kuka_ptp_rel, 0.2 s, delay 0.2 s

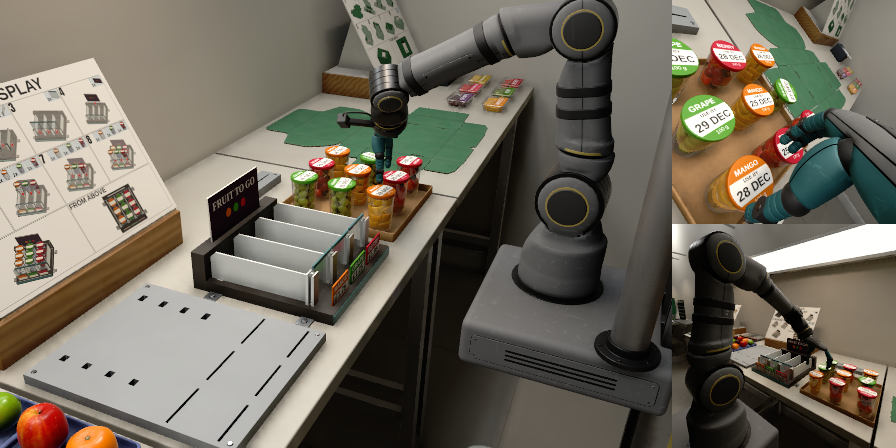R joints 3 -1 6 121 -43 59 99, 416 -83 927, 0 0 -100, 27 -96 0, 66, tips 12 0 105, 18 79 106, 3 78 105. Torso joints 456. Base. Camera 8 1035 1401, 37 -82 -45, -91 -42 2

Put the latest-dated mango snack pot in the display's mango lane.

PTP_REL {A1 -0.20, A2 2.34, A3 0.01, A4 1.77, A5 -2.30, A6 -2.63, A7 3.87}
GRIP(58.4)
SET_thumb({thumb_x -0.1, thumb_y 2.9, thumb_z 0.0})
SET_index({index_x 0.0, index_y -3.3, index_z 0.0})
SET_middle({middle_x 0.0, middle_y -3.8, middle_z 0.0})
